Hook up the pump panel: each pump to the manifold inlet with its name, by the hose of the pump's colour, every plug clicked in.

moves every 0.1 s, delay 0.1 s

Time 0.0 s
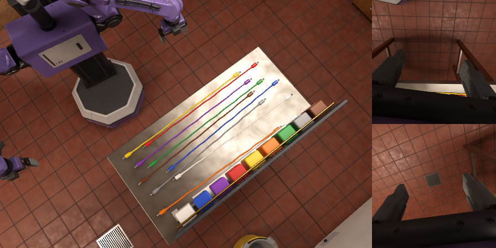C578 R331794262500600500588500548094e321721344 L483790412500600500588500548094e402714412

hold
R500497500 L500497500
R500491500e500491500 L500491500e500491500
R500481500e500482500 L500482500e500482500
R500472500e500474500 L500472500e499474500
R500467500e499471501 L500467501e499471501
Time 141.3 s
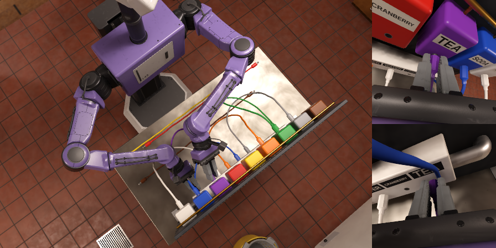C578 R510809243559550437421520442015e400750271 L524768255529552420428457446016e550744371

L514503485
hold
hold
hold
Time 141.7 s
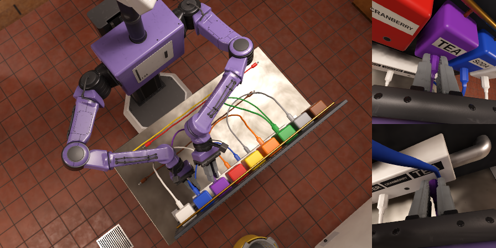C578 R510809244559550437421520442015e400750271 L524768254529552420427457446016e550745370

hold
L505501496
L499500502499499499500
L498500504
hold
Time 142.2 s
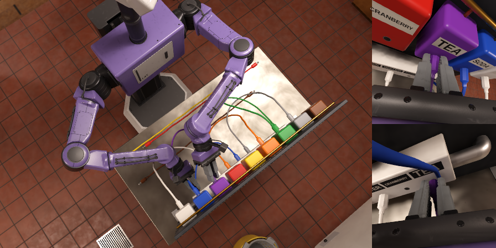C578 R510809244559550437421520442015e400750271 L524768254530552420428457446016e550744370

hold
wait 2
L496500505
L495500506
hold
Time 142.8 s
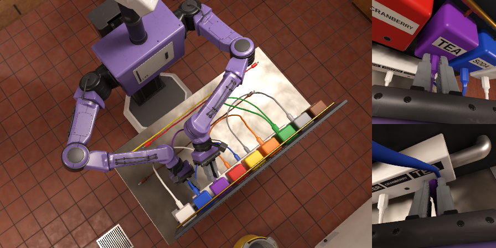C578 R510809244559550437421520442015e400750271 L524768254530551419427457446016e550744371

L495500507
hold
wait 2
R496500503501500501500 L493500509
R495500506502499502500 L492500510
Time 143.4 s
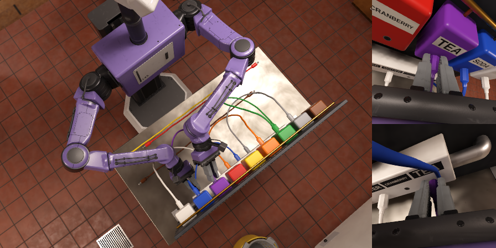C578 R510809244559550437421520442015e399750271 L524768254531550419427457446016e550744371

R493500508503498503500 L491500512
R492501510504497504500 L489500514
R490501513505497504500 L488500516
R489502515505497504500 L487500517
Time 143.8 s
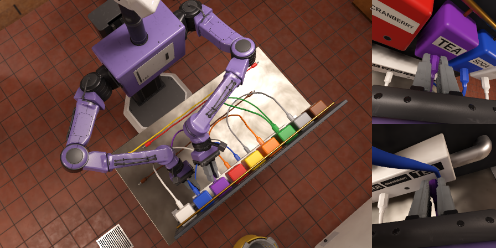C578 R510809244560552439422520441015e398749272 L524768254531550419428457446016e551744371

L487499518
R491501513
hold
hold
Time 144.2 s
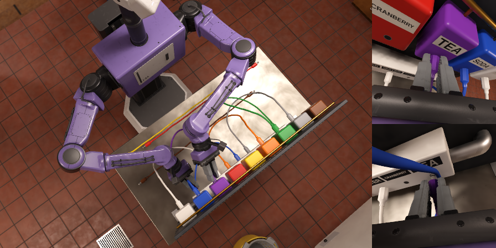C578 R508810246561555443423521439015e396749272 L524768254532549419428457446016e551744371

hold
hold
L485498517
L485497516
hold
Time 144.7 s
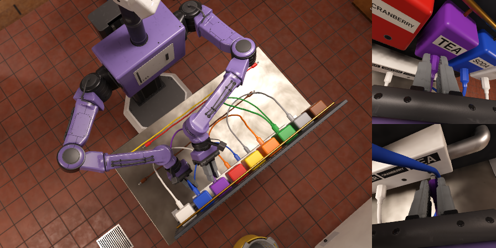C578 R507811246559557443423520440015e396749272 L524768254532549419428457446016e551744371

hold
hold
hold
hold
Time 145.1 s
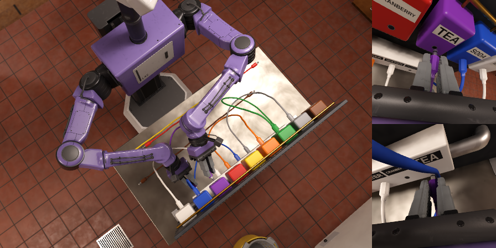C578 R507809248560556443423520439015e396749272 L520767259531551419428458446016e551743372

hold
hold
hold
L498498502
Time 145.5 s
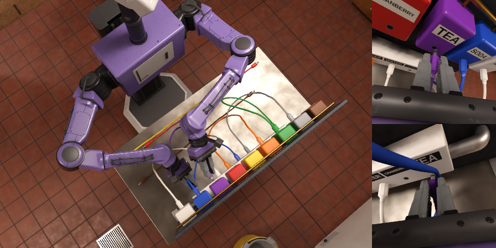C578 R507810247560556443423520439015e396749272 L521768258530551420428458445016e551743372

L499499501
hold
hold
hold
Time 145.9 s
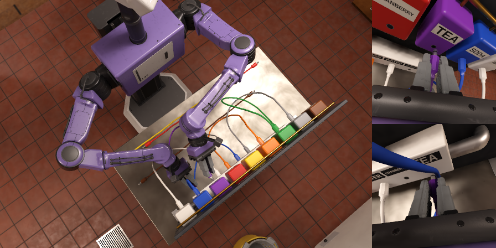C578 R507810247560556443423520439015e396749272 L520767258530551420428458446016e551742372

L499499501
hold
R499497502 L501498504
R496493505 L504496511
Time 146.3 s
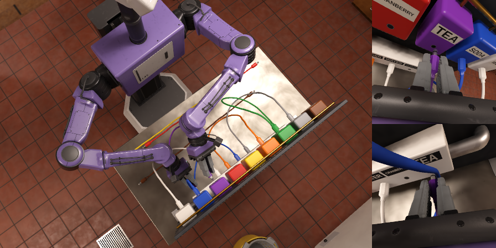C578 R507809247560556443423520439015e396749272 L520767258530551420428458446016e551742372

R493484510 L510491523
R490472515499500501500 L516486535
R488461517 L522482544
R487453518 L525480548
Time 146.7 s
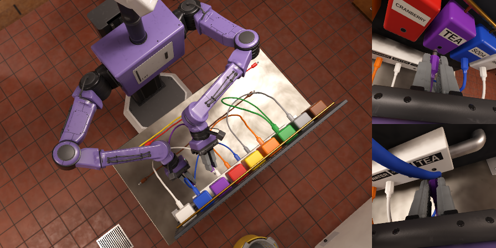C578 R505804250560556443423520439015e393747273 L523764265530551420428458446016e554741376

R487449517499501502500 L523483542
R487447516 L517488530
R487447515499501502500 L510494517
R487447515499500502500 L505498508
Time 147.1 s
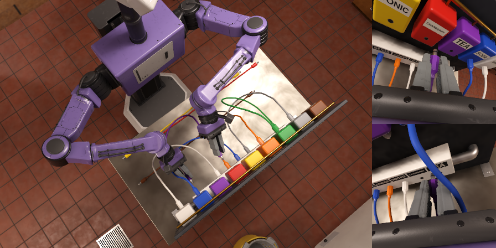C578 R501789256558556442422518440015e388742276 L530759277530551419428457446016e562739388

R487447514498500502500
R486448513498500503500
R483454506496500505500 L500499501
R477463496494500508500
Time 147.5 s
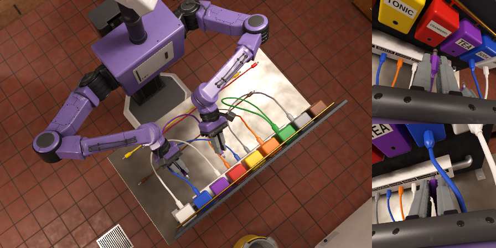C578 R497773260557557441422515439015e383737279 L531759279530551420428458446016e563738390

R475475488493500510500
R476485483493500510500
R483492486494500508500
R490496491
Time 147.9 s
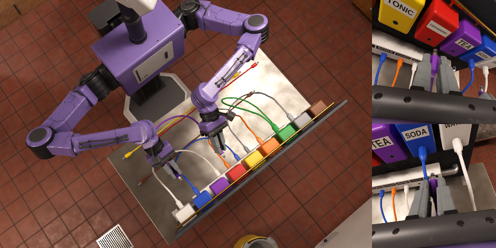C578 R489765256552558437421503438015e378735282 L530759279530551420428458446016e563738390

R496498496
hold
R500499500500501500500
R500500500
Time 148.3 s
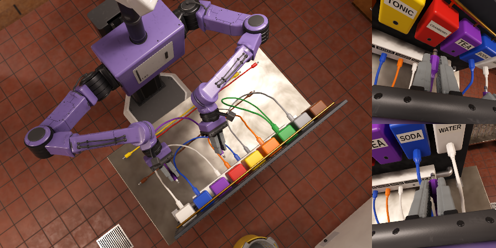C578 R488764255550557435421499438015e377736283 L531759279530551420428458446016e563738390

hold
hold
hold
L500500500
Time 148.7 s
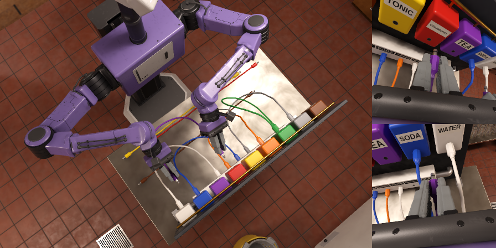C578 R488764255550557435421500439015e377735283 L531759279530551420428458446016e563738390

L501501499
hold
hold
hold
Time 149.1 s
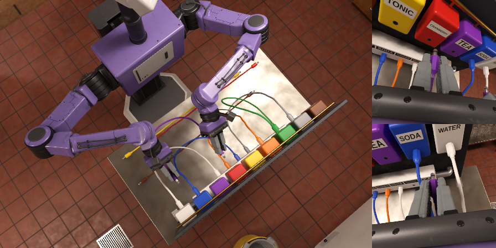C578 R488764255550557435421500439015e377735283 L531759278530551420428458446016e563738390

hold
hold
R499506496 L499500499
R498515491 L499500498
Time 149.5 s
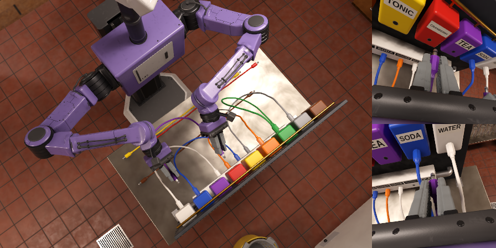C578 R488764255550557435421500439015e377735283 L531759278530551420428458446016e563739390

R499530486 L497501497
R502542484501500499500 L497502496
R506553484 L496502495
R509558485 L496503494
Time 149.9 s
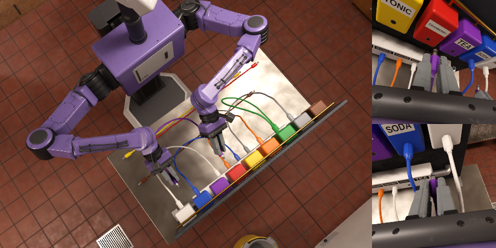C578 R488773251550558435421500439015e377738282 L530760277530551420428458446016e563739389

R511561486501500499500 L494503492
R513560488501499498500 L492505489
R516557492503499496500 L488507483
R521550497504499494500 L483510477
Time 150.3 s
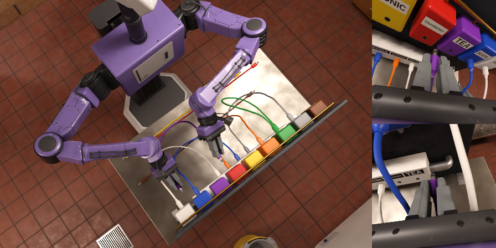C578 R492792246551557436421502439015e381742278 L528761275530551420428458445016e561739387

R528542505507499491500 L479512472
R533533510508499489500 L478513469
R533526509508499490500 L482513469
R530520505506499492500 L488512472
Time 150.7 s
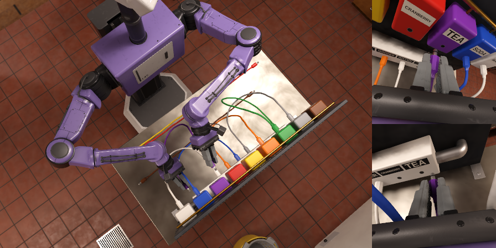C578 R500805247556557440422513439015e388746274 L522764266530552420428458445016e556740379

R522514501 L495510477
R514508499 L501507484
R507504499 L503504491
L503502496
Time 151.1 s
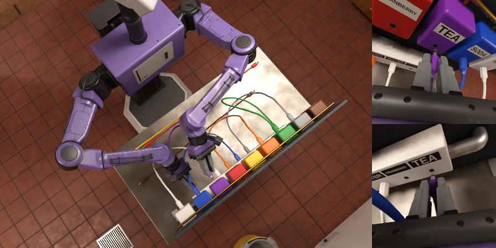C578 R506809248560556443423520439015e395748272 L520767259530552420428458445016e551742372

hold
hold
hold
hold
